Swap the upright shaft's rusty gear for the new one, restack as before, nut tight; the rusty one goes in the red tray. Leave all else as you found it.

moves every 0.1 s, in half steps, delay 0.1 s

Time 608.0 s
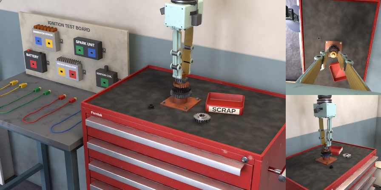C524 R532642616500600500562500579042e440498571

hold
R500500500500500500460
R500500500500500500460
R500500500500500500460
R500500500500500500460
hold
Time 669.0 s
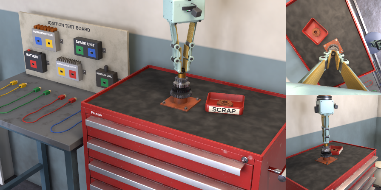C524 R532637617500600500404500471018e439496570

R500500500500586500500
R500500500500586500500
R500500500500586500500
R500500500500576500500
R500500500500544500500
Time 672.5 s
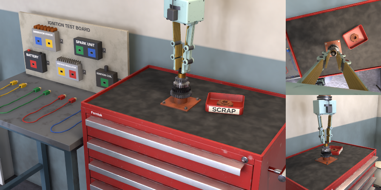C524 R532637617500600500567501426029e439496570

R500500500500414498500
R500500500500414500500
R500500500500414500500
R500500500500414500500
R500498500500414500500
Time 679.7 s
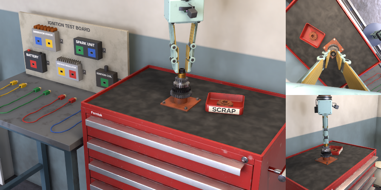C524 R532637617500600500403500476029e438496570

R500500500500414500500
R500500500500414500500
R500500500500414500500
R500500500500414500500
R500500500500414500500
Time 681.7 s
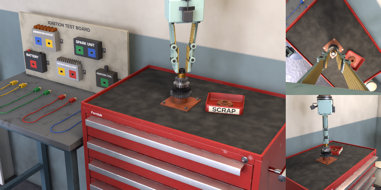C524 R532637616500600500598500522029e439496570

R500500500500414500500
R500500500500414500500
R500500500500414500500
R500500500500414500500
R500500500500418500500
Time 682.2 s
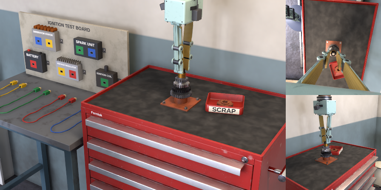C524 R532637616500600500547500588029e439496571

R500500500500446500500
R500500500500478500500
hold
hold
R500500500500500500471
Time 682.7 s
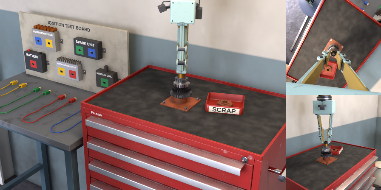C524 R532637617500600500517500599029e439496571

hold
hold
hold
hold
hold
R500500500500504500500
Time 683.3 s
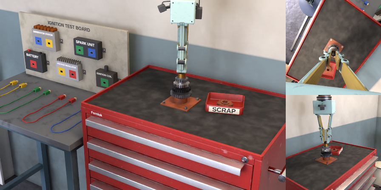C524 R532637617500600500516500599018e439496571

R500500500500532500500
R500500500500564500500
R500500500500584500500
R500500500500586500500
R500500500500586500500
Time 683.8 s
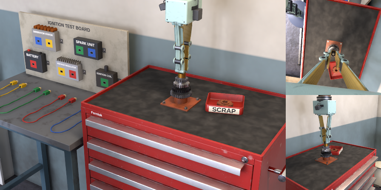C524 R532637617500600500559500581018e439496571

R500500500500586500500
R500500500500586500500
R500500500500586500500
R500500500500586500500
R500500500500586500500
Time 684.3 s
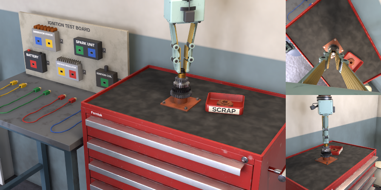C524 R532637617500600500599500517018e439496571

R500500500500588500500
R500500500500586500500
R500500500500586500500
R500500500500586500500
R500500500500586500500
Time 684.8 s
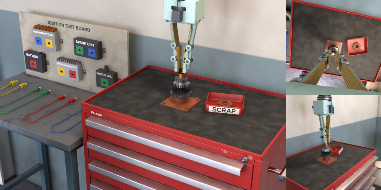C524 R532637617500600500582500443018e439496570

R500500500500586500500
R500500500500588500500
R500500500500586500500
R500500500500586500500
R500498500500586500500
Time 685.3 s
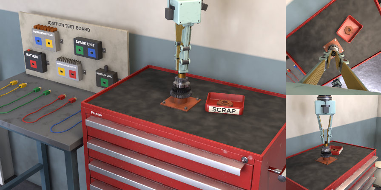C524 R532637617500600500518500402018e439496570

R500498500500586500500
R500498500500586500500
R500498500500586500500
R500498500500586500500
R500498500500586500500
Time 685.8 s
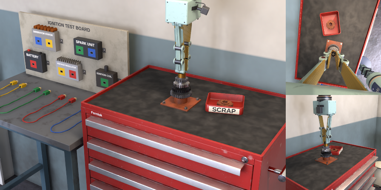C524 R532638617500600500444500417018e439496571

R500498500500586500500
R500498500500588500500
R500498500500588500500
R500498500500586500500
R500498500500586500500
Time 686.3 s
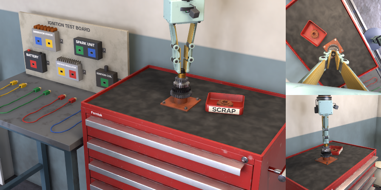C524 R532638617500600500401500489018e439496571

R500498500500586500500
R500498500500586500500
R500498500500586500500
R500498500500574500500
R500498500500542500500
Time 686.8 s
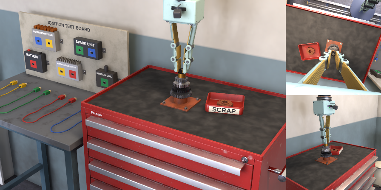C524 R532638617500600500419500559018e439496571

hold
hold
R500498500500500500500
hold
R500498500500500500511
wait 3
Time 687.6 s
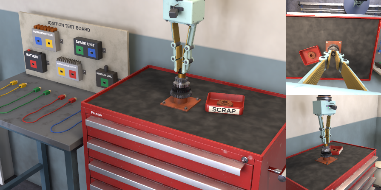C524 R532637617500600500423500564028e439496571

R500502500500488500500
R500502500500456500500
R500500500500426500500
R500500500500414500500
R500500500500414500500
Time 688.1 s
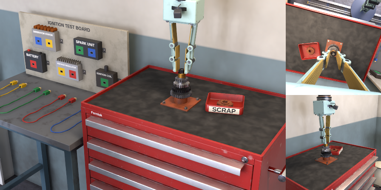C524 R532638617500600500408500540029e439496571

R500500500500414500500
R500500500500414500500
R500500498500414500500
R500500500500414500500
R500500500500414500500
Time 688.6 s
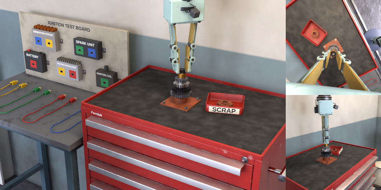C524 R532638617500600500407500464029e439496571

R500500500500414500500
R500500500500414500500
R500500500500414500500
R500500500500414500500
R500500500498414500500
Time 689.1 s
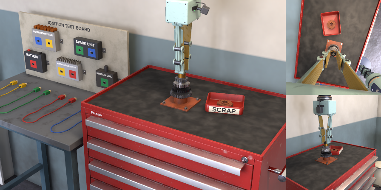C524 R532637617500600500459500409029e439496570

R500500500498412500500
R500500500500412500500
R500500500500414500500
R500500500500414500500
R500500500500414500500
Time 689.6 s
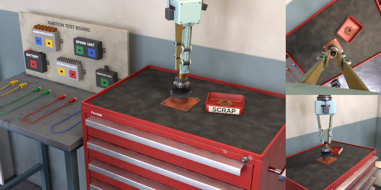C524 R532637616500600500542500409029e439496571

R500500498500414500500
R500498500500414500500
R500500502500414500500
R500500500500416500500
R500500500500414500500
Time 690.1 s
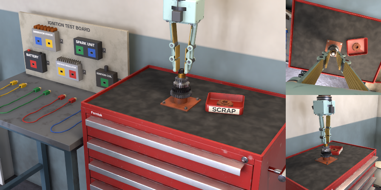C524 R532637617500600500594500465029e439496571

R500500500500414500500
R500500500500414500500
R500500500500414500500
R500500500500414500500
R500500500500414500500
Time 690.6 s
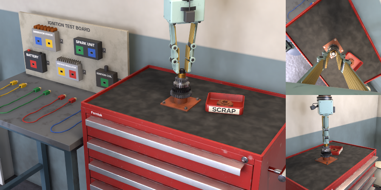C524 R532637616500600500594500534029e439496570

R500500500500414500500
R500500500500414500500
R500500500500414500500
R500500500500414500500
R500500500500438500500
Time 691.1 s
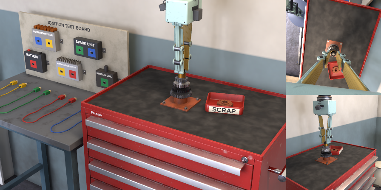C524 R532638617500600500544500590029e439496571

R500500500500472500500
hold
hold
R500500500500502500471
hold
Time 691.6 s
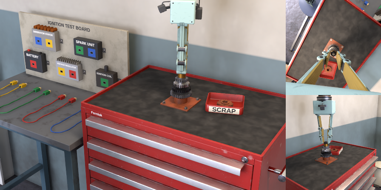C524 R532637616500600500517500599029e439496571

hold
hold
hold
R500500500500524500500
R500500500500558500500
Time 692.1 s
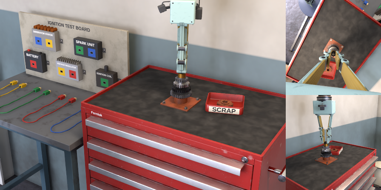C524 R532637617500600500517500599018e439496571

R500500500500582500500
R500500500500586500500
R500500500500586500500
R500500500500586500500
R500500500500586500500
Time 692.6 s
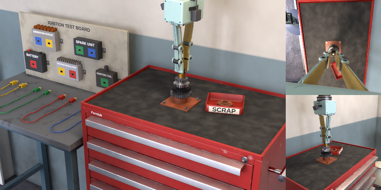C524 R532638617500600500573500568018e439496571

R500500500500586500500
R500500500500586500500
R500500500500586500500
R500500500500586500500
R500500500500586500500
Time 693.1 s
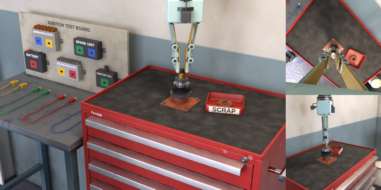C524 R532638617500600500599500489018e439496571

R500500500500586500500
R500500500500586500500
R500500500500586500500
R500500500500586500500
R500500500500586500500
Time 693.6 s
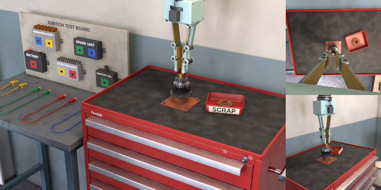C524 R532638617500600500563500422018e439496571

R500500500500586500500
R500500500500586500500
R500500500500586500500
R500500500500588500500
R500500500500586500500
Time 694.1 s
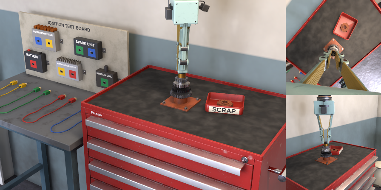C524 R532638617500600500498500400018e439496571

R500500500500586500500
R500500500500586500500
R500500500500588500500
R500500500500586500500
R500500500500580500500
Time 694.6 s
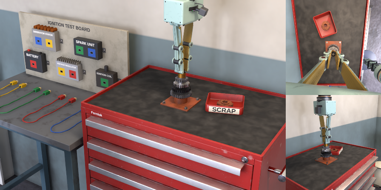C524 R532638617500600500428500431018e439496571

R500500500500574500500
R500500500500566500500
R500500500500560500500
R500500500500556500500
R500500500500552500500
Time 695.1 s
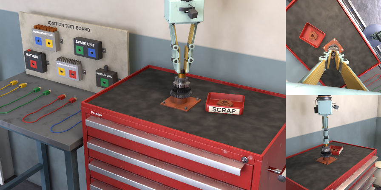C524 R532638617500600500400500492018e439497571

R500500500500538500500
hold
hold
R500500500500502500540
R500500500500502500540
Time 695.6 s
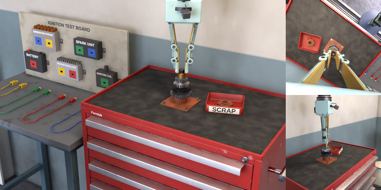C524 R532638617500600500401500513019e439497571

R500500500500502500540
R500500500500502500540
R500500500500500500530
hold
hold
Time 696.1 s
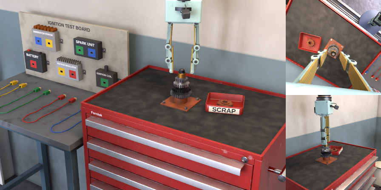C524 R532638617500600500401500513069e439497571

hold
hold
R500486500
R500466500
R500434500
R500410500
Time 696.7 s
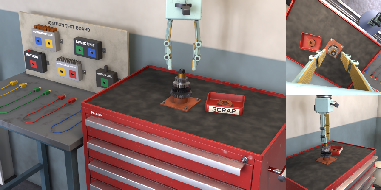C524 R532633617500600500401500513070e438496570

R500404500
R500412500
R500434500
R500458500
R502478500
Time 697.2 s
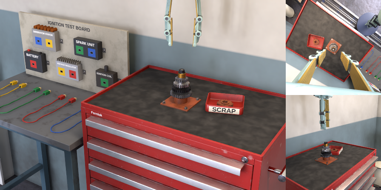C524 R532611616500600500401500513069e431489567

hold
R500500500
hold
hold
hold
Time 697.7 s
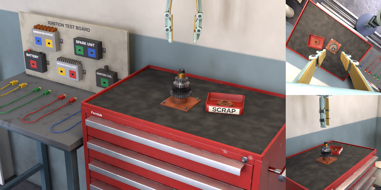C524 R532610617500600500401500513070e431490567

hold
hold
hold
hold
hold
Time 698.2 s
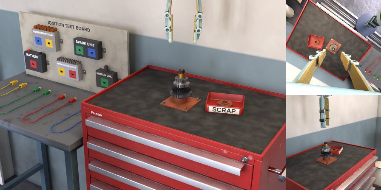C524 R532610617500600500401500513070e431490567

done
